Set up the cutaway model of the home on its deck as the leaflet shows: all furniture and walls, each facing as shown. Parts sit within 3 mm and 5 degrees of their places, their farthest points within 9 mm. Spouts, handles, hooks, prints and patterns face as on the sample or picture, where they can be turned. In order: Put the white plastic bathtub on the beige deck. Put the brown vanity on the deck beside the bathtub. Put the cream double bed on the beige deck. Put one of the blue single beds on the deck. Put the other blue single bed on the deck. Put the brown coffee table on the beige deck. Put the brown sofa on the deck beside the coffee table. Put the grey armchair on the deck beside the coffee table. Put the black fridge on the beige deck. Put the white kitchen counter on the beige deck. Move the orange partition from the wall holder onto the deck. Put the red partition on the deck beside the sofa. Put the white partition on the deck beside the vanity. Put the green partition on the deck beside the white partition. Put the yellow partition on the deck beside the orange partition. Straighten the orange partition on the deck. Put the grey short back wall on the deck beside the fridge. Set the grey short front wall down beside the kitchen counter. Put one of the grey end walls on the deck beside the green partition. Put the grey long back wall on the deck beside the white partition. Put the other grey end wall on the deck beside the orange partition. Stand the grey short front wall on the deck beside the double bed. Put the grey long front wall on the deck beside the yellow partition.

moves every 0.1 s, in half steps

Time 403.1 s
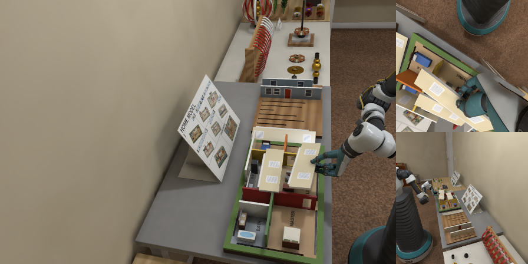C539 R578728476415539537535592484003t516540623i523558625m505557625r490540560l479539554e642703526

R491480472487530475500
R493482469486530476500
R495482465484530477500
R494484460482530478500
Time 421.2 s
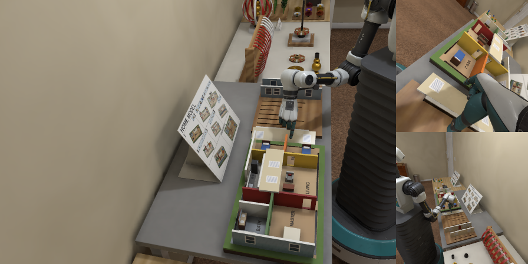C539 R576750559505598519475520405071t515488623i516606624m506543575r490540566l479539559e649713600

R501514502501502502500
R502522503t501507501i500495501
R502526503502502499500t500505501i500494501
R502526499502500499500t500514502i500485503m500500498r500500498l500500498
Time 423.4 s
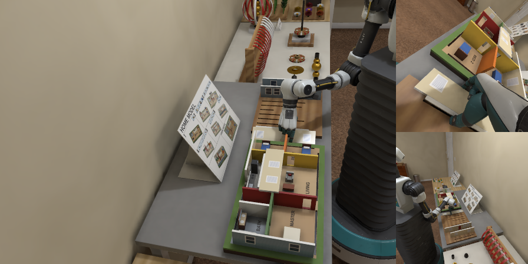C539 R576762559505598519474519405049t515503625i515590626m506544570r490540561l479539555e651714600

Ri501487500m500500497r500500497l500500498
Rm500500497l500500498
Rm500500497r500501497l500501498
hold
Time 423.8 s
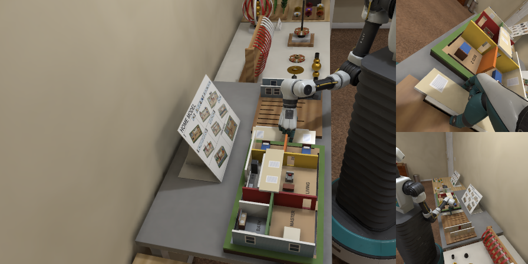C539 R576762559505598519474519405049t515503625i515590626m506544566r491541558l479540553e651714600

Rm500500497l500501499
Rr499501499l500501499
R501498502498500501500
R502496503496500501500m500501499r499501499l500501499
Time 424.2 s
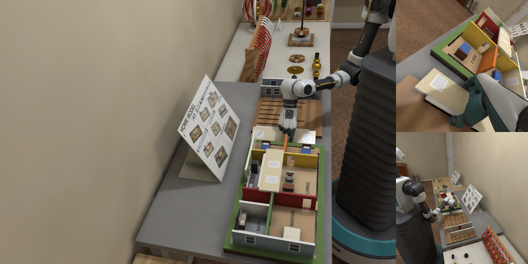C539 R576762559504598518474518405049t515504625i515591626m506544563r490542557l478541552e651714601

R502496503493500500500
R502496503491500501500
R502496506492500503500t501513500i501486500r500501499
R502498506492500503500t501514499i501488499
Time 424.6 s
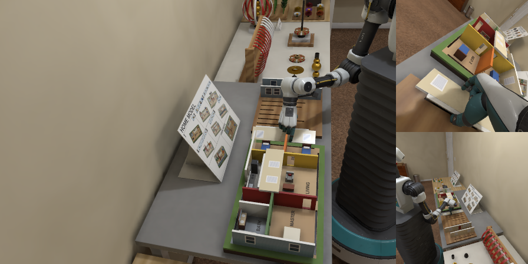C539 R576761560503599512473512404043t515507625i516586626m506545563r490542556l478542551e652714605

R502496506491500501500
R504494509491500501500
R505494514492500503500
R506494515492500503500
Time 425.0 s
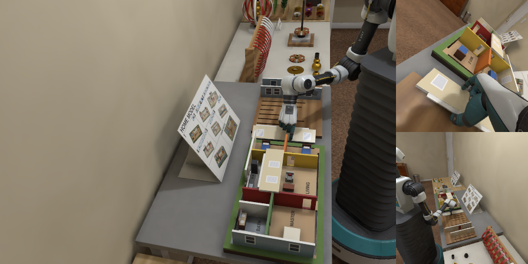C539 R576761562502600506473506404042t516508625i516587626m506545563r490543556l478542551e653714611

R507494517492500503500
R508494521492500503500t499513499i500484499
R507494524492500503500i500483498
R508496526t499491500i499510500m500499508r500498507l501498506
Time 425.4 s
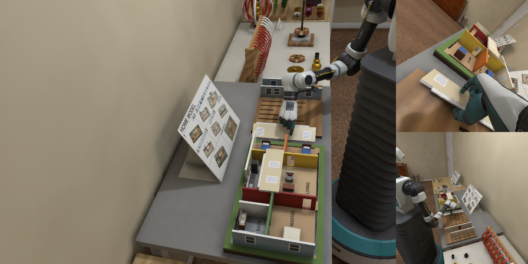C539 R577760566500600500473500404025t515520624i515575625m506545563r490542556l478542551e654712620

R508500526497500499500i500513500
R507500517i500512500r500499506
Ri500507500m500500505
Ri500503500r500500502l500500502
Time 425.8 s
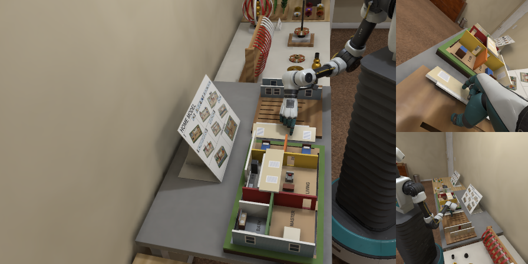C539 R579760570500600499473499404044t515508624i515590625m506544573r490541563l479540557e655711626

Ri500500501r500500502
R501496497i500498500r500500502l500500502
R502492499i500497500
R500490500i500496500
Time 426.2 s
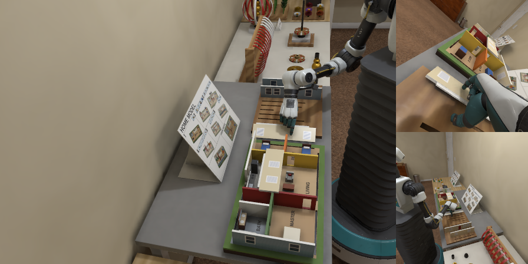C539 R579759570500600500473500404043t515508624i515588625m506544574r490541565l478540559e655711626

R500488500i500497500
R501486497
R501484497
R495484496i500499500
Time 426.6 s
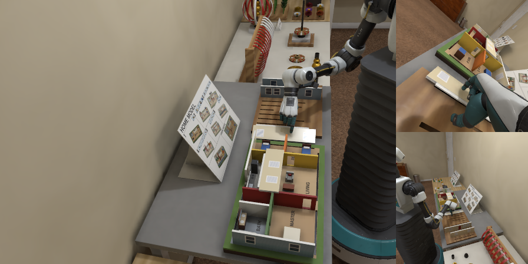C539 R578757570500600500473500404042t515508624i515586625m506544574r490541566l478540559e654711627

R475482495
R457484494502500499500
R441488492
R437494490503500501500
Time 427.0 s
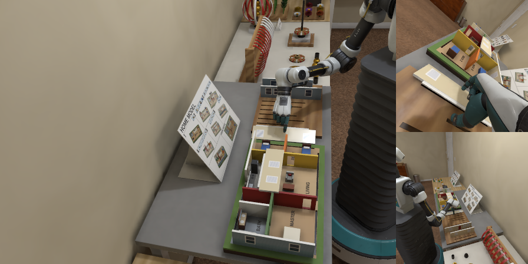C539 R569755569501600500473500404042t515508624i515585625m506544574r490541566l478540559e647710624

R443496491503500501500
R455496492503498501500
R478496496
hold
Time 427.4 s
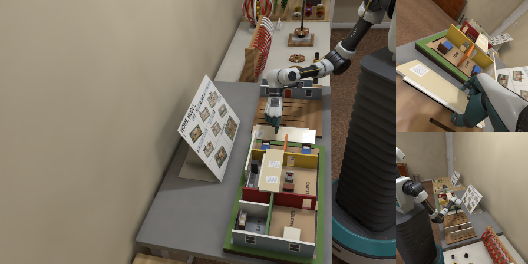C539 R561755568501600502474502403042t515508624i515585625m506544574r490541566l478540559e639709619

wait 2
R502496499
hold
R500496500
hold
